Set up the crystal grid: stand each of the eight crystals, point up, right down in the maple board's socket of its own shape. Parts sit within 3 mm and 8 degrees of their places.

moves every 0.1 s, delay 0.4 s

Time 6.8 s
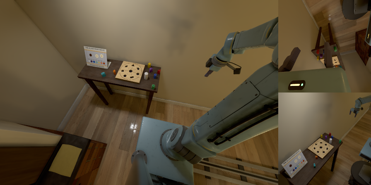C560 R599609343501600500459500409072e567517280

hold
R495497502500498499500
R488493504499495498500
R477493508498490496500
R469496511498486494500
R466498513498484493500
R467500513499483493500
R469501512499483493500
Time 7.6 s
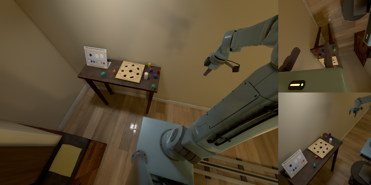C560 R596607345503600499464500407072e566517280

R470501511499483493500
R471502512500483492500
R472503512501483492500
R473502511501483493500
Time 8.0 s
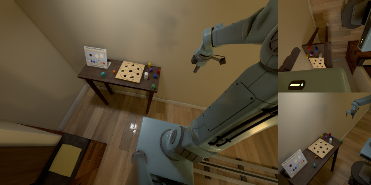C560 R582607350514599499488501401072e561517280

R473502511501482493500
R474503511502483493500
R474503511502483493500
R475502511503483493500
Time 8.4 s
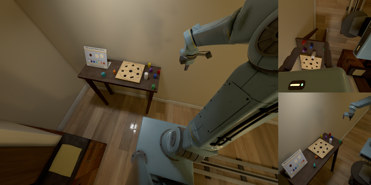C560 R569608355525597504515501401072e557517282

R475501511504482493500
R474501511504482494500
R474502512504483494500
R473502512504483494500
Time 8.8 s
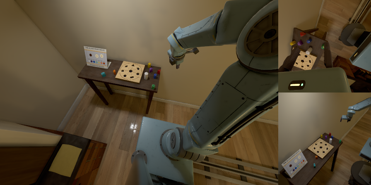C560 R558609360533593514540500408072e553517284

R472502512505483494500
R472502512506483495500
R471503513506483495500
R470502513506482495500
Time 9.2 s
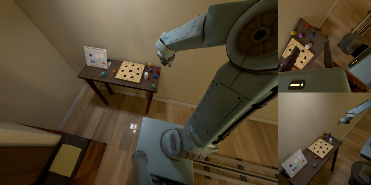C560 R546609365536589529563500422072e550518286

R470503513506483496500
R468504513507483497500
R466504514507483497500
R464505514507483497500
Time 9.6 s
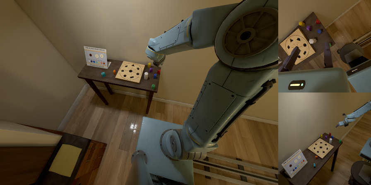C560 R534610371533583545581500441072e546519289

R464507514507484498500
R469509512505486498500
R479510508504490499500
R489508504503495500500
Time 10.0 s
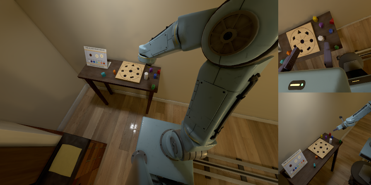C560 R520612377524576560593500463072e542520292

R496504501501498500500
hold
hold
R501500500500500500467
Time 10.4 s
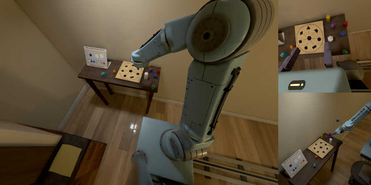C560 R508616381514571569598500481072e538524298

R505500501
R510502503
R516510504499499500500
R522520505
R527528507499498501500
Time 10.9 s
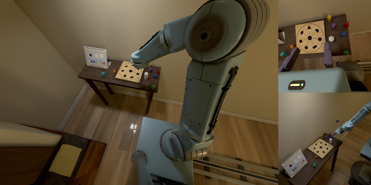C560 R508617381513571569598500482071e537524299

R530534507498498501500
R530537507498497500500
R529536507498497500500e522517529
R529537507498497500500
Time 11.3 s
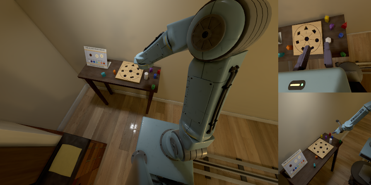C560 R514621383513571569598499483039e539525301

R529537507498498501500
R524536507499498501500
R522533507499498500500
R515526506
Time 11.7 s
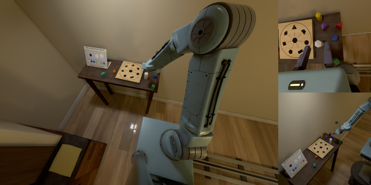C560 R527636386509573567599500487039e546531312

R508518504500499500500
R504509502
hold
hold
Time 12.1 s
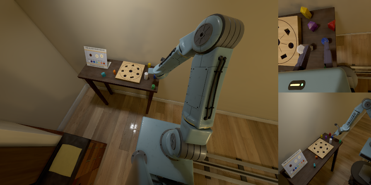C560 R538652389507575566599500490039e557541324

hold
R499508502
R497517504499500500500
R498523506
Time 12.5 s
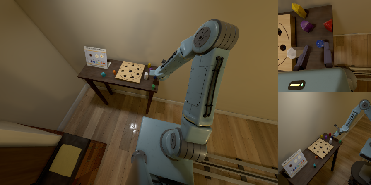C560 R540657390506575566600500490039e559545328

R499523506
R499519505
R499513504
R499506502
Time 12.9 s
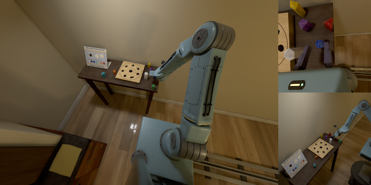C560 R540661391506576565600500490039e559548331

hold
hold
R500500500500500500477
R500500500
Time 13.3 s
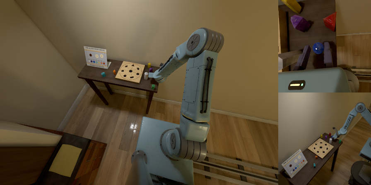C560 R539669393506576565600500490039e560555336

hold
hold
hold
hold
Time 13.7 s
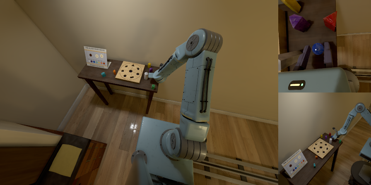C560 R539669393506576565600500490038e560556337

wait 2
R500492500
R499482500
R496469500
R493460501
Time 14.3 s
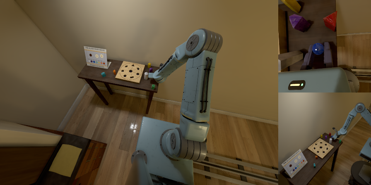C560 R539669393506576565600500490025e560556337

R486459502
R476462504
R466471506
R459482508
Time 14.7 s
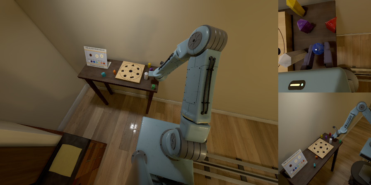C560 R538662393506576565600500491025e558550332

R454495509
R452505508
R454513508
R459519507
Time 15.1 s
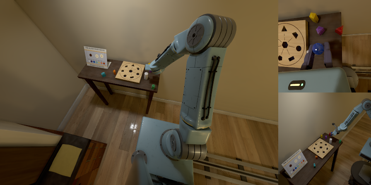C560 R529646395506576565600500490025e548539323

R469525505
R481528503
R491524501
R497517501500499500500
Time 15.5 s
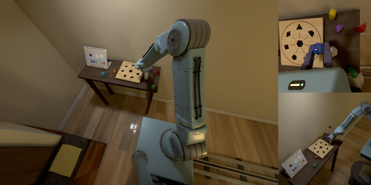C560 R509647399507576565600500490025e534543325

R500508500
hold
hold
hold
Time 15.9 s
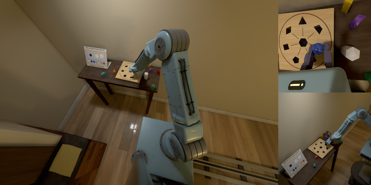C560 R499658400507576565600500490025e526553331

R499503499
R499506499
R499507499
R500506500
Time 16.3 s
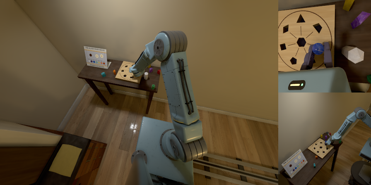C560 R499660400506576565600500491025e526554332

R500506500
R500507500
R500507500
R500506500
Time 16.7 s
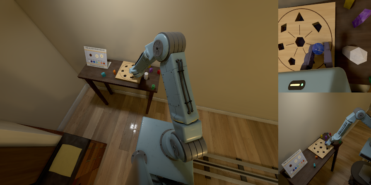C560 R499663400506576565600500491025e526555333

hold
R500501500
hold
hold
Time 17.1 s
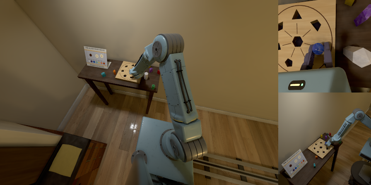C560 R499666400506576565600499491025e526558335

R500501500500500499514
hold
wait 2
R500495500
R502486500
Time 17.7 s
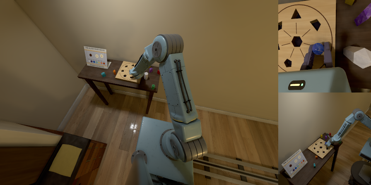C560 R499666400506576565600499491028e525558335

R503473500501501500500
R504459500501502500500
R508456500502503500500
R515462500502505500500
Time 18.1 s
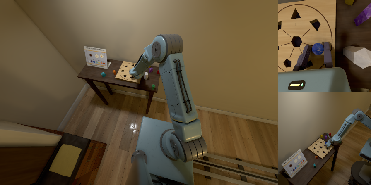C560 R499666400507576565600499491039e525558335

R524477501502505500500
R532491501503505500500
R541504502503506499500
R548510502503507499500
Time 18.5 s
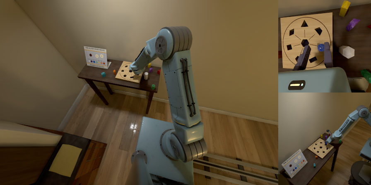C560 R501650400508574566599499489039e527547327

R553511502504508499500e526505509
R554512501504508499500
R552513502503507499500
R547514502503506499500
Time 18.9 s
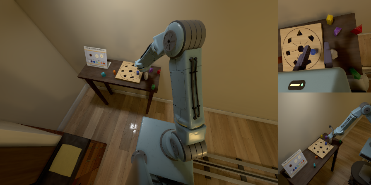C560 R515645400514572568598499480039e533543324

R540516503503505499500
R525517504502503500500
R511512503
R504506501500501500500
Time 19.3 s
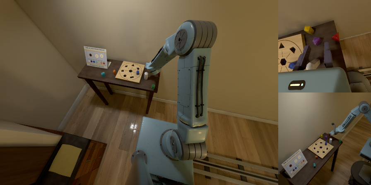C560 R537650401523568570595499470039e544545328

hold
hold
hold
R500508502
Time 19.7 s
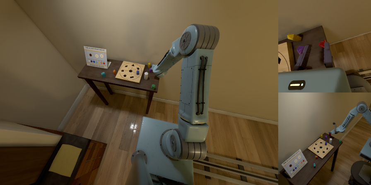C560 R549656402527566570594500465039e550550333

R499516504
R500522506
R501523506
R501519506
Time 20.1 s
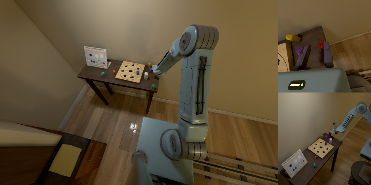C560 R550657402527566570593500464039e550550333

R500513504
R500506502
hold
hold
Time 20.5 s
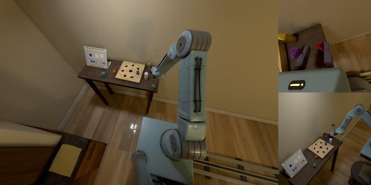C560 R550665405527566570593500464039e550557338

R500500499500500500478
R499500500
hold
hold
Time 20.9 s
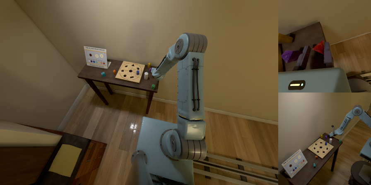C560 R550669406527566570593500464039e550560340

hold
hold
R500491500
R498481500500499500500
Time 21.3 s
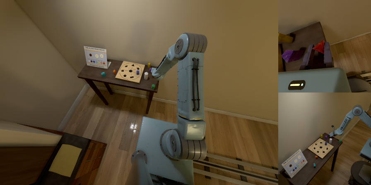C560 R550669406527566570593500464027e550560340

R491470503500495500500
R482464507500493500500
R469465511500490500500
R458472514500488500500
